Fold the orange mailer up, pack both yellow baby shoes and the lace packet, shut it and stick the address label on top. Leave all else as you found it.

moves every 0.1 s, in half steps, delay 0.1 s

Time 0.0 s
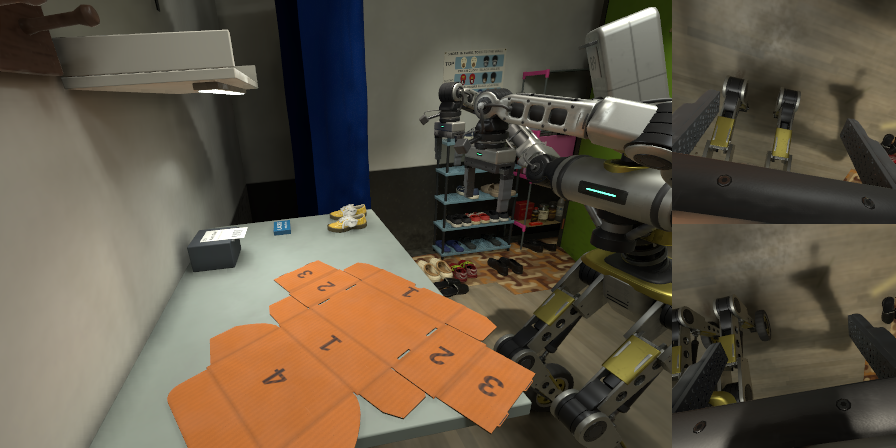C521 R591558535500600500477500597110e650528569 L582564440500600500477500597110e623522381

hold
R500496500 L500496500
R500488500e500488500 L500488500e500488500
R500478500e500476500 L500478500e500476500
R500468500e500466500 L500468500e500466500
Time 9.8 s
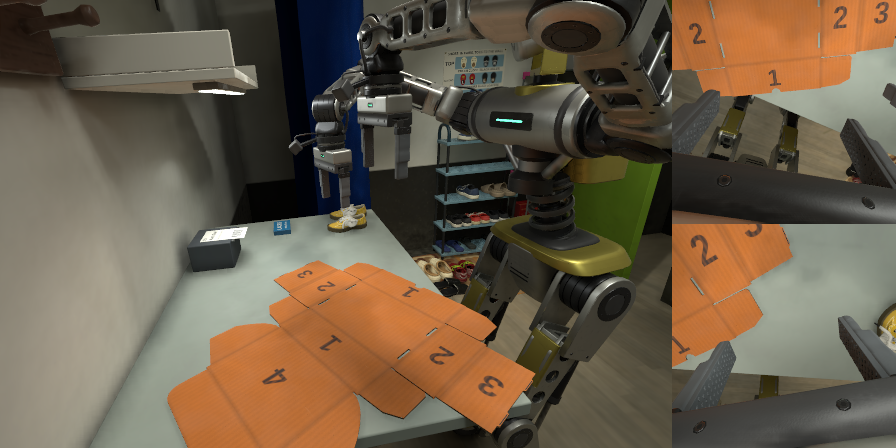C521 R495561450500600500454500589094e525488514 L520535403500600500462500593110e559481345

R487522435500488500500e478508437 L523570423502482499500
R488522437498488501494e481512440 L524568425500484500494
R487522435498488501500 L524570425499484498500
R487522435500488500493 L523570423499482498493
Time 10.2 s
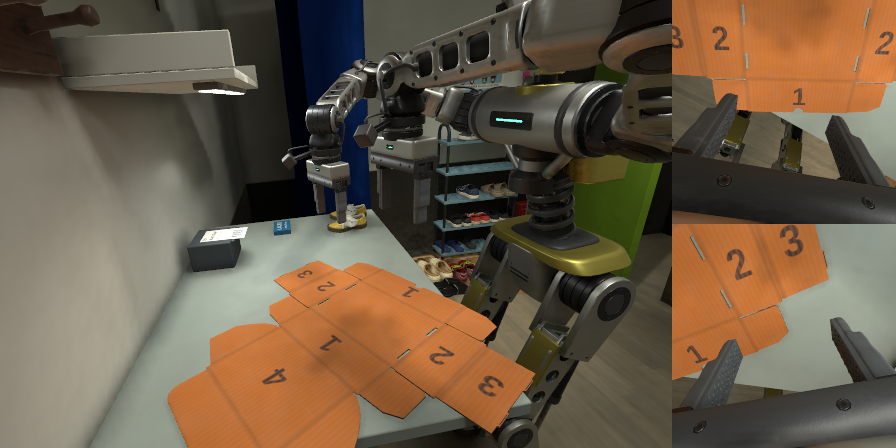C521 R492566436500600500446500584081e520490501 L525550387500600501451499587081e567487330

R487524435500488500500 L523572423500484500500
R488526437498488501493 L520572426498484501493
R488534439498490501500 L515576432498486501500
R487544445500492500493 L509580441500488500493
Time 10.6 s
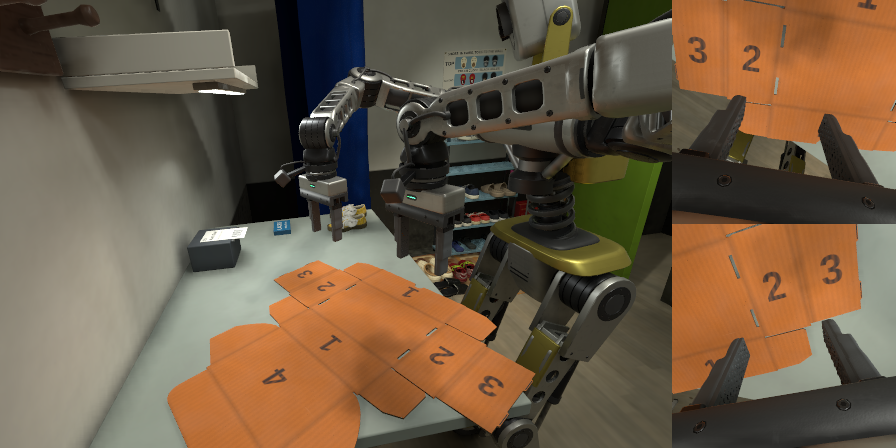C521 R489572422500600500439500579067e517496487 L529566370500600500440500580067e576496319

R487554452500494500500 L501580454500490500500e512532486
R488562459498496501500 L491580467
R489572471 L484578482500498500500
R489574478 L480576490
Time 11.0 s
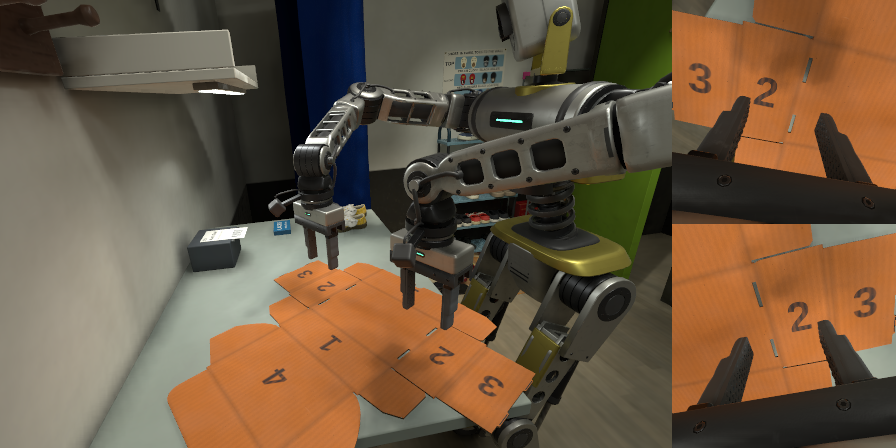C521 R486584412500600500436500577060e516505475 L529584361500600500436500577060e579504315

R493560483e504536468 L481558494
R495538489 L488538497
R498518494 L494518499
hold
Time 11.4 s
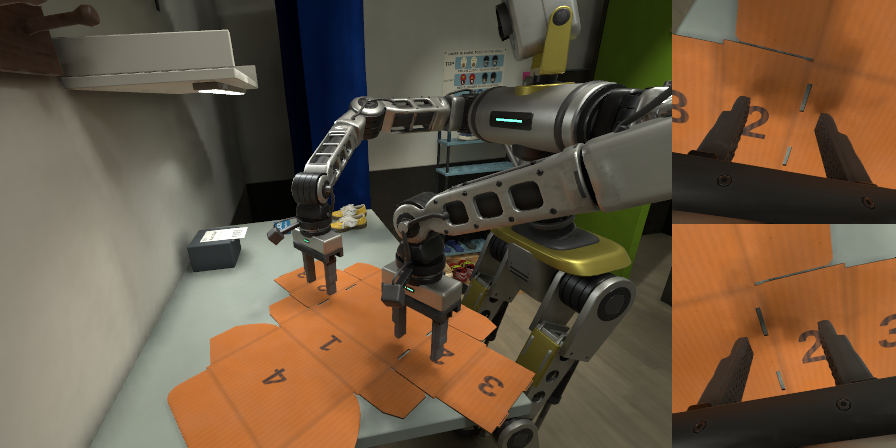C521 R485595409500600500436500577060e517513468 L526595360500600501436500577060e575510317

hold
hold
R500514500 L500514500
R502528499 L500530500
R502530499 L500532500
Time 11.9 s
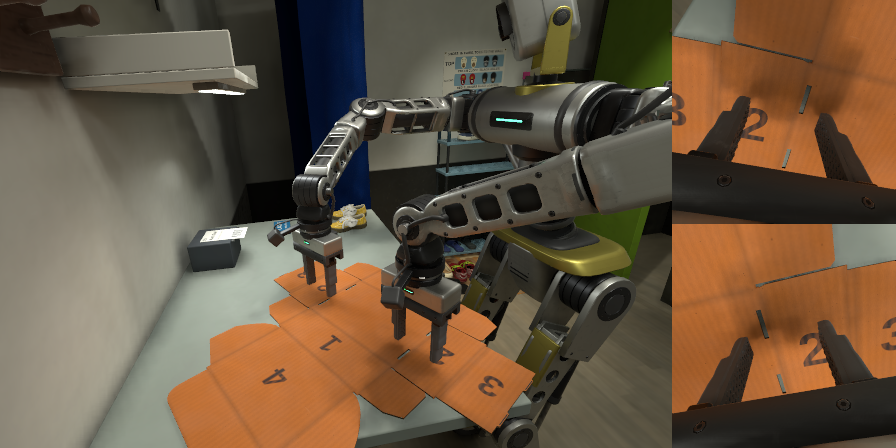C521 R485596409500600500436500577060e517515467 L526596360500600500436500577060e574511317

R500520500 L498522501
R502512509500504500500 L494512505500504500500
R501508519500508500500 L484508509500508500500
R502508536502516499500 L469508515500516500500e471498521
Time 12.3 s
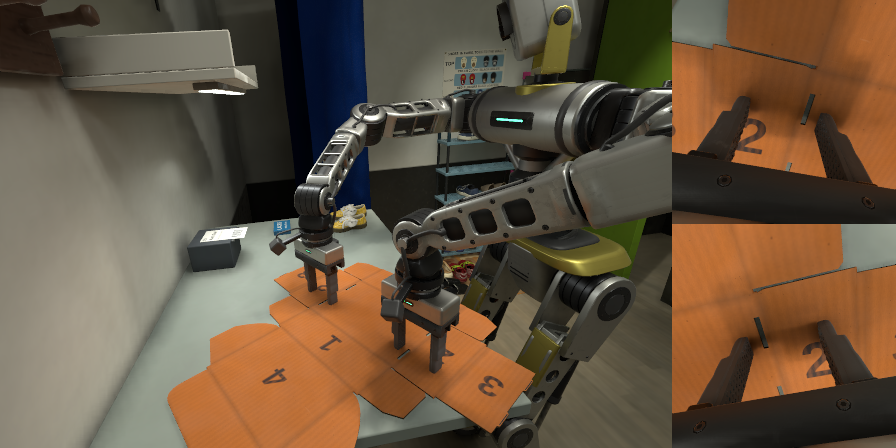C521 R485600409499600500436500577060e517517467 L525601360500600500436500577060e573513318

R502508550502524499500 L458508521500524500500
R502508560500526497500 L453508524500526500500
R502508560502528499500 L452508525500528500500
R505508558502528499500 L452508525500528500500
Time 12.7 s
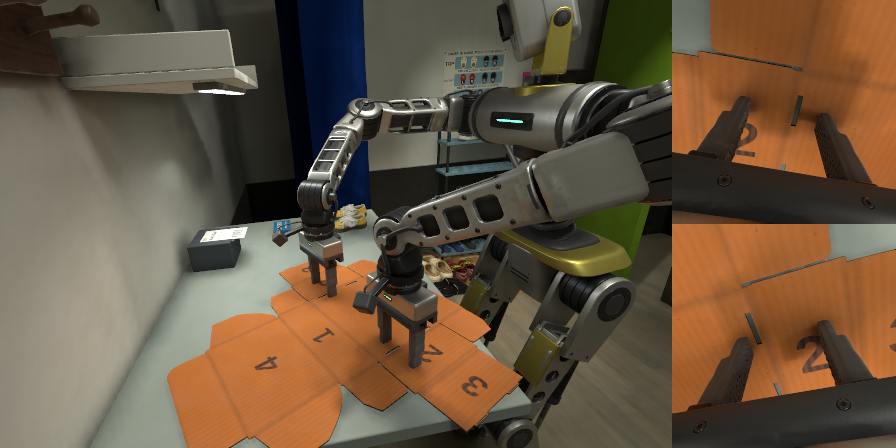C521 R486600417500600499448500586060e515514475 L518600364500600500448500586060e566513323

R507508557500528497500 L453508527500528500500
R507508557500526497500 L451508531500526500500
R508508551502526499500 L455508530500526500500
R507508540502520499500 L465508523500520500500
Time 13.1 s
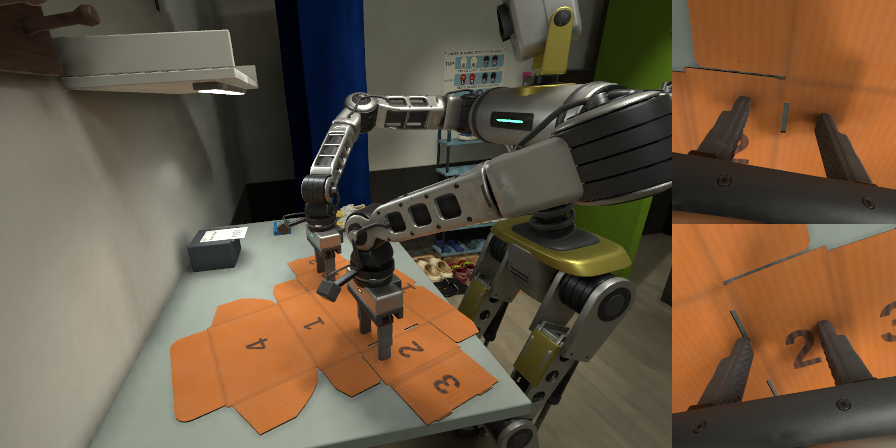C521 R487600429500600500466500594060e514511486 L508601370500600500466500594060e559515330

R506506528500514497500 L475506516500514500500
R502494516e501500522 L486494508
R494480509e501498519 L489480498
R468472506497500500500 L473470480503500500500
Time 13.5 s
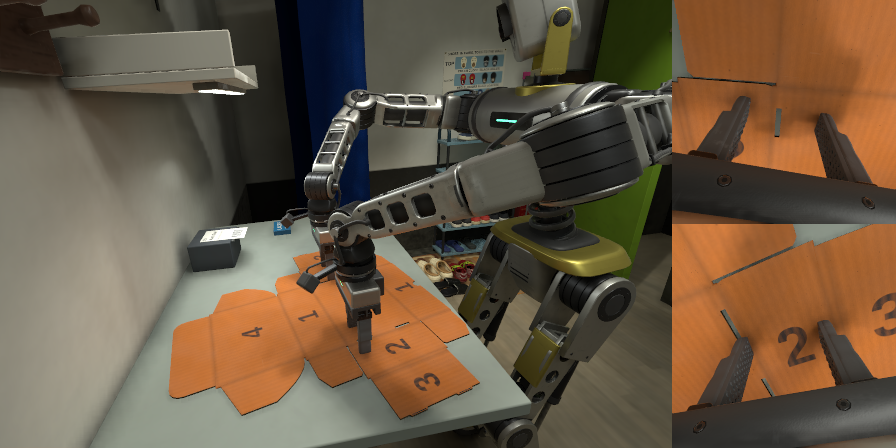C521 R488600434500600500476500597060e515510491 L502600374500600500477500597060e555516334

R440474509494500499500 L453474463507500502500
R424484511493502498500 L438484453507500502500e492508509
R425492513493500498500 L437490455506500501500e486508518
R440494509494500499500 L450494465504500502500
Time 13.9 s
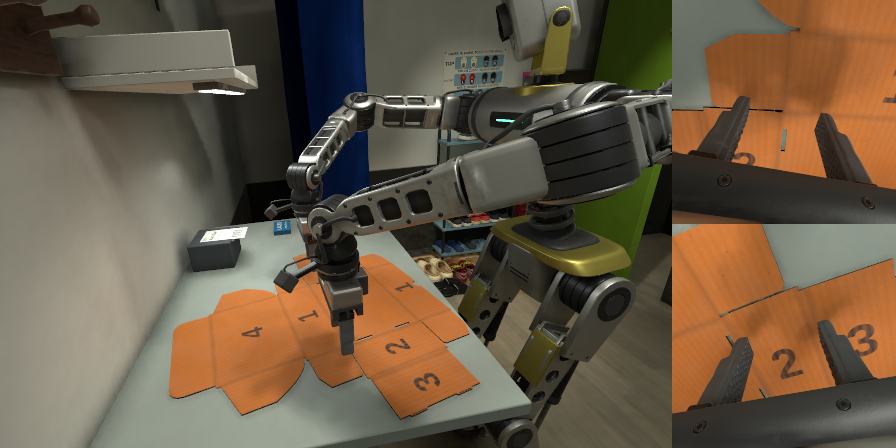C521 R477595436501600497477503597060e514511492 L494595367499600504477496597060e555516335

R459496505 L468496476504500502500
R481496501498500501500 L485498486
R496500501
hold
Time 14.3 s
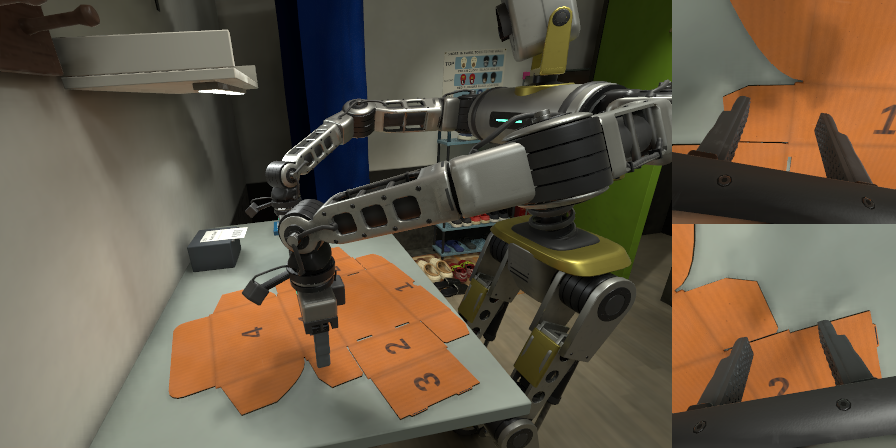C521 R468594438502600494477506597060e514515490 L486594361499600507477493597060e553518338

hold
R494500482500492500500 L517500490500492500500
R489500461500482500500 L533500478500482500500
R489500451500478500500 L540500470500478500500
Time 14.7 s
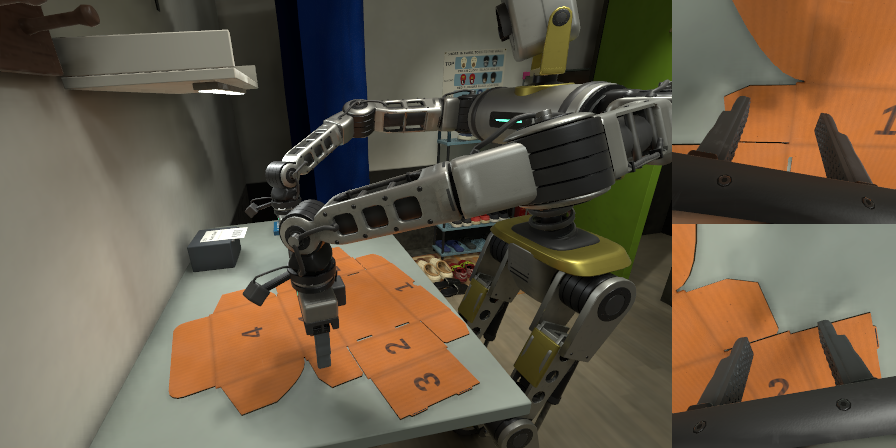C521 R467594437502600494475507597060e514515488 L487594361499600507475493597060e554518336

R488500457500482500500 L539500472500480500500
R494500475500488500500 L524500485
R498502491
L501500502499500498500
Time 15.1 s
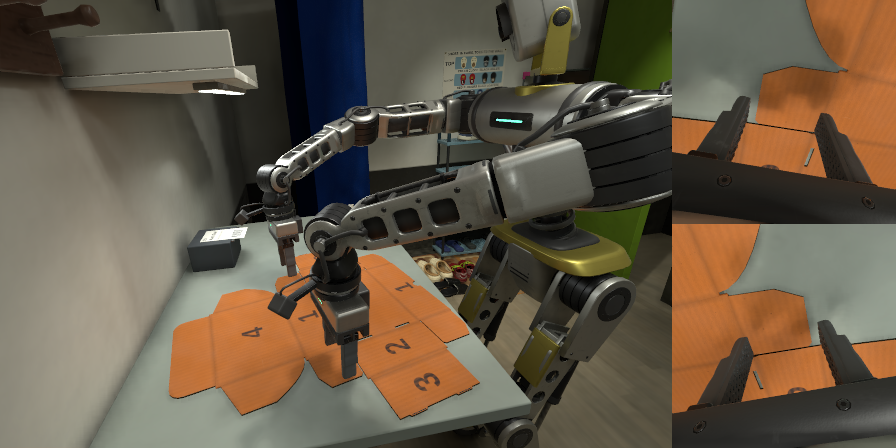C521 R465594428503600494462507592060e515519478 L494594355497600506462493592060e560516329

hold
hold
R500520500 L500520500
R500538500 L500540503
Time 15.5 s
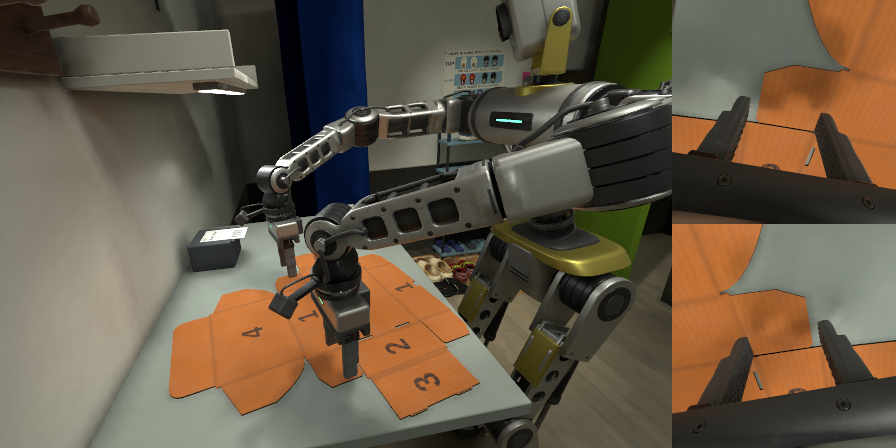C521 R465594428503600494462507592060e515519478 L495594356498600506462494592060e560516329

R500538500 L500540503
R500524497 L498524501
R505512489 L495510511e494500509
R509508478 L493508520e486498515
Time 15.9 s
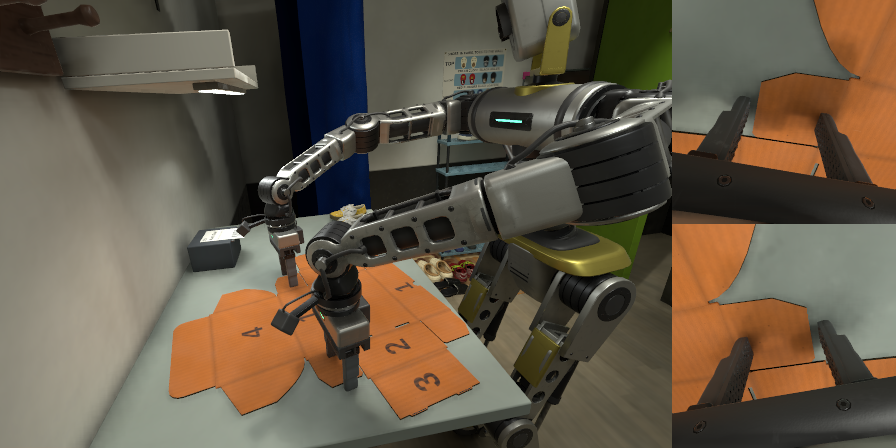C521 R465601428503600494462506592060e515523476 L495601356498600506462494592060e559520330

R509506478 L493504520
R507502485 L495502514
R506498491 L498496507
R504492492 L498490507
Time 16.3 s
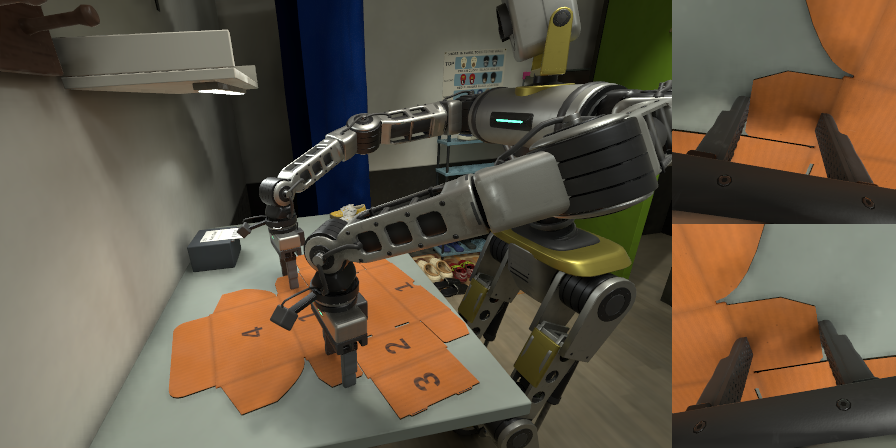C521 R465601427502600496462505593061e516523474 L494601358499600504462496592061e557519332

R506480491493500498500 L496480508507500502500
R507470490490500497500 L497470510511500505500
R507462485482500493500 L495462514516500508500
R507458482476498491500 L495458516523500511500
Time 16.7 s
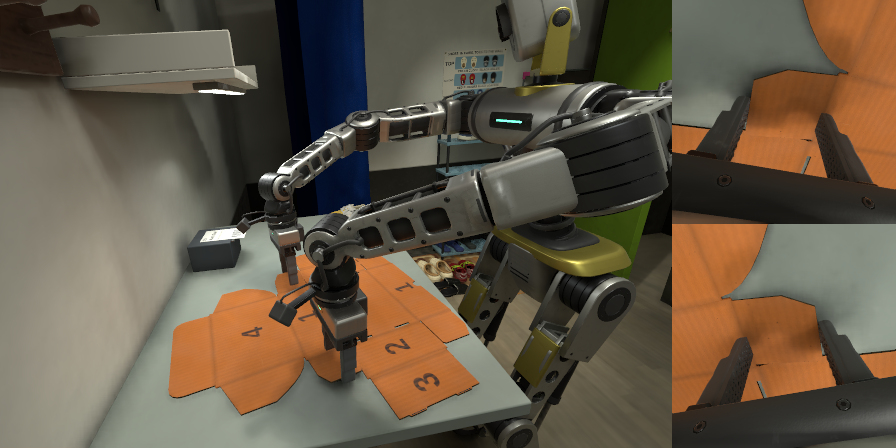C521 R465597426503600493463507592061e515521477 L494597358498600507462492592061e559517330

R509464481475498489500 L493462518525500511500
R510472480475500489491 L491470519525502511491
R513478473477500489500 L489478525524502509500
R519484459478498491487 L485484541523502508487
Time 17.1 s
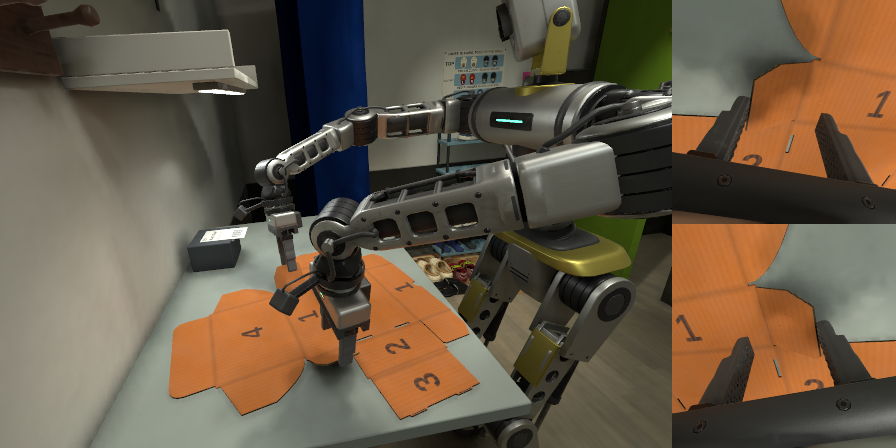C521 R466589425509597478464524590053e514520483 L493590359491597522463476590053e564517325

R524496448483498490500 L481494551518500507500
R528514437486498491487 L476512562515502504487e479510518
R532532432e502518469 L475532568
R528550437e505518459 L477550559
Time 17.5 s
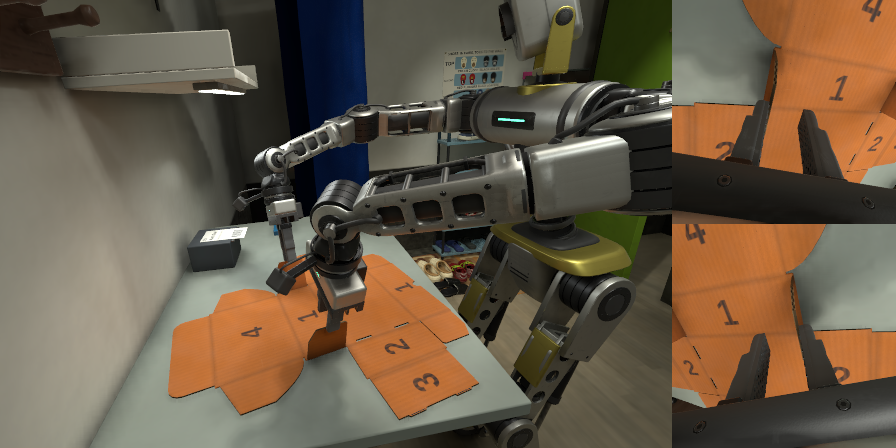C521 R469582417512593467465536587027e514519482 L490582368485593533465464586027e563516326

R525566449 L481566549500500497500
R518554454 L479552543
R515538469 L489538533
R511542477 L494542522
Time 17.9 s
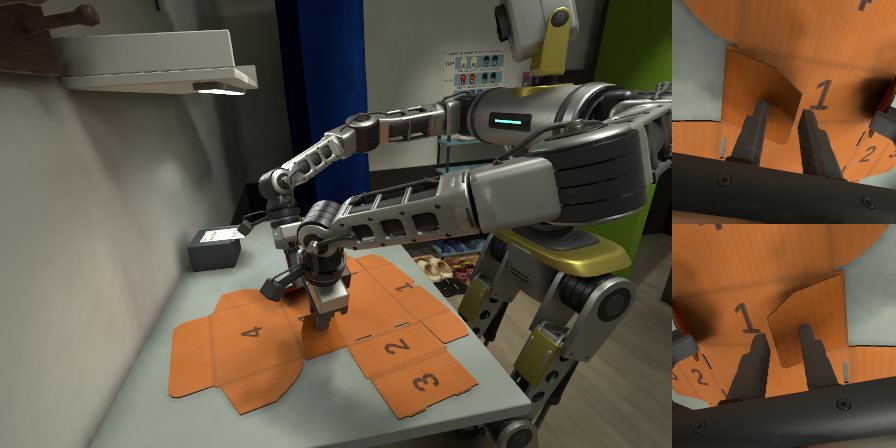C521 R474593405514593466465537586028e516524474 L485593378487593534465463586028e556521333

R503530488 L494530509
R502512496 L498512504
hold
R500508497 L500508503
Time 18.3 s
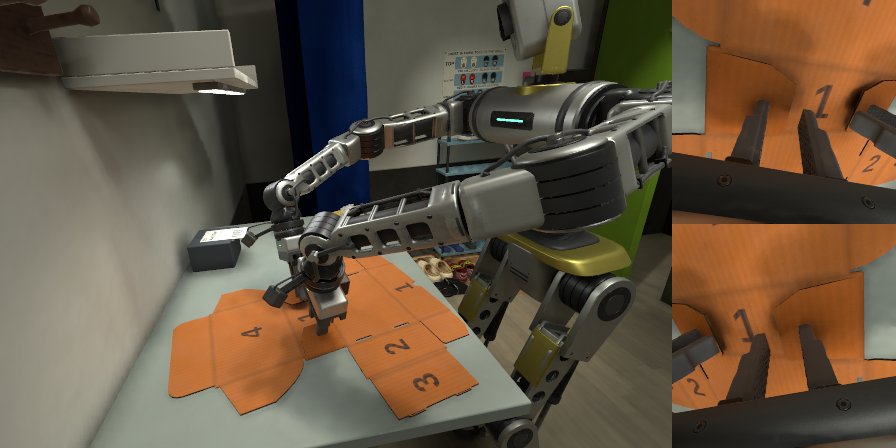C521 R475597403514593466465537586028e517527470 L484597381486593534465463586028e555524335

R500492503 L500492497500500500500
R495472511503500500500 L505472489499500498500
R489438525510500503500 L508436474492500496500
R487414539515500507500 L520414463485500493500
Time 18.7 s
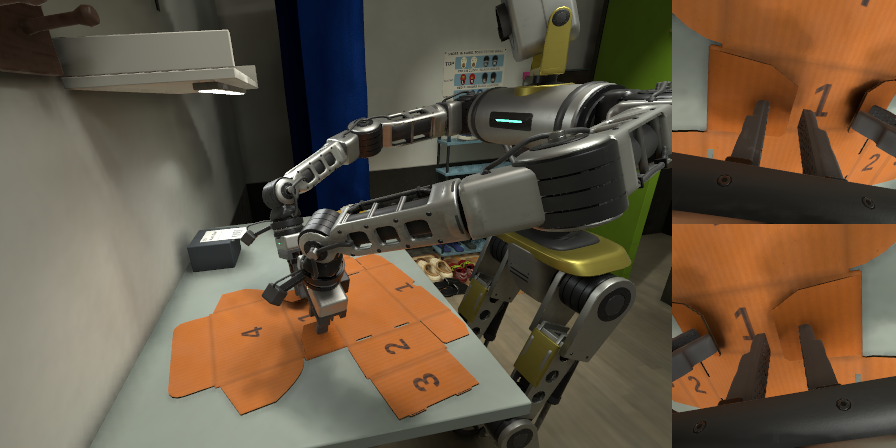C521 R475595404514593467465536586028e516525472 L485595380487593533465464586028e555522334

R503422558519500509500 L543422461480500493500
R523444575522500509510 L568446465478500491509e535440467
R544474584520500507500 L590474474481500491500
R561498587518500507514e506452585 L604498483484500492516
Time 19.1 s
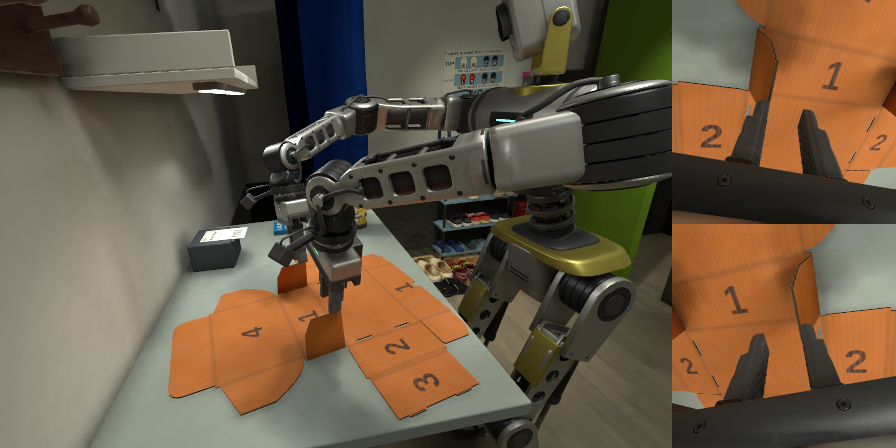C521 R475579416508598479463522590038e514511483 L493579372491598520463478590036e561510328

R573516583514500505500e510458577 L610516494487500492500
R580526575511498502508 L608526502488500494508
R583538566508498501500 L604538510492500496500
R584544557506500501500 L600544518495500496500
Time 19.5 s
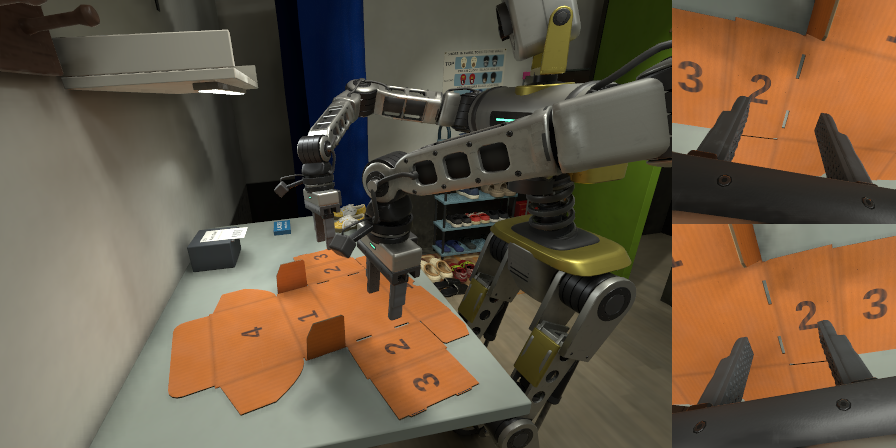C521 R490581433504599490462511592060e517502500 L516581370496599510462489592060e571505320

R585546554504500499500 L597546521
R581544552503500500500 L593546521498500497500e518512487
R563536538503500500500 L572536517
R541524525e505520524 L547522510497500500500
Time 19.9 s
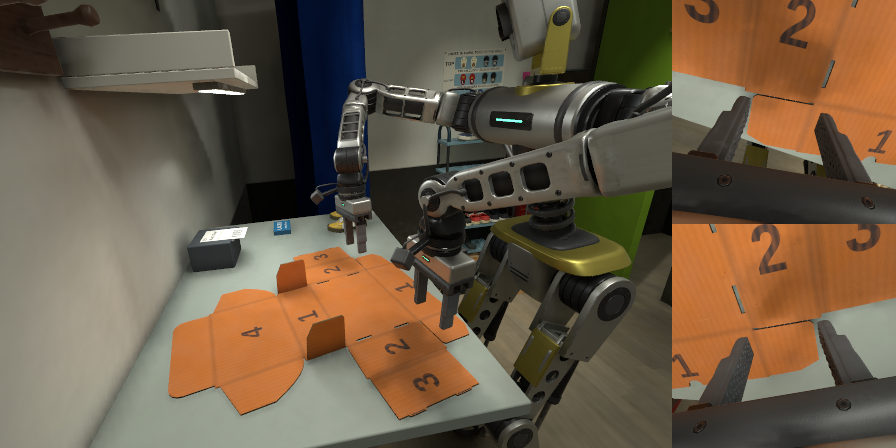C521 R508591445502600493462507592060e520502511 L537591374497600507462493592060e577508316

R521512512e502518516 L524512505
R506504505e502508509
hold
hold
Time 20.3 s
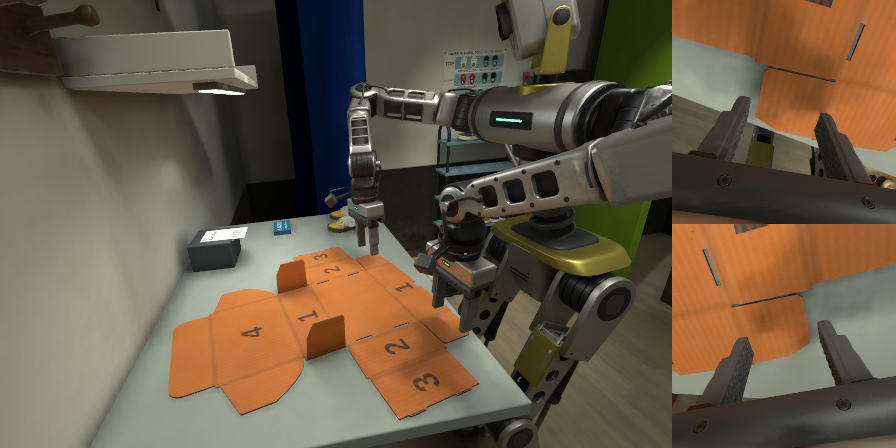C521 R514594449502600494462507592060e520505515 L544594376497600506462494592060e577509315

hold
hold
R500522497 L498522501
R500540497 L497540500500502500500
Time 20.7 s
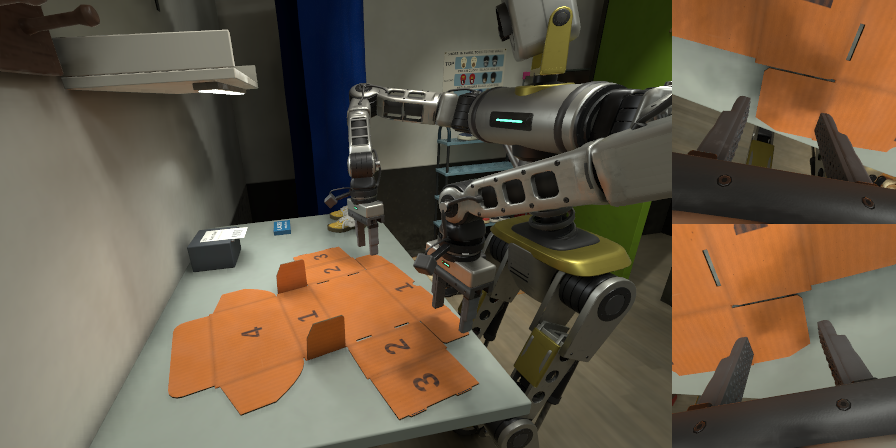C521 R514594448502600494462507592060e520505515 L544594376497600506462494592060e577509315

R502538499 L499538498
R502524496 L498524501
R506512488 L497512512
R509506481500500500500 L493506520
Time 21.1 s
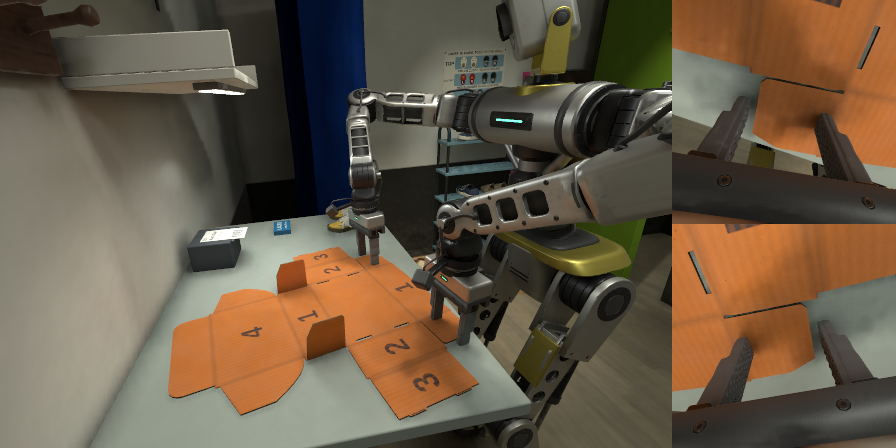C521 R514601448502600494462506592061e519508513 L543601376498600505463494593061e575513316

R509504481 L491504522
R505500489 L494500512
R504496492 L496496508
R502490493 L496490505
